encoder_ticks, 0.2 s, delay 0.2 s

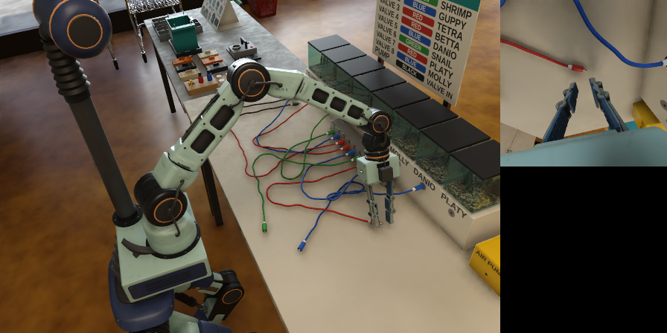R joints -12 45 -24 83 -4 55 92, 597 -125 52, -3 -34 -94, 100 -7 0, 30. Torso joints 272. Base. Camera 75 -794 929, 18 75 -63, 94 -32 -10
1907,2558,1777,2987,2001,2674,3091,30,272,0,0,2048

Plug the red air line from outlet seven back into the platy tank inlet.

1916,2460,1831,3117,1932,2541,2874,30,272,0,0,2048
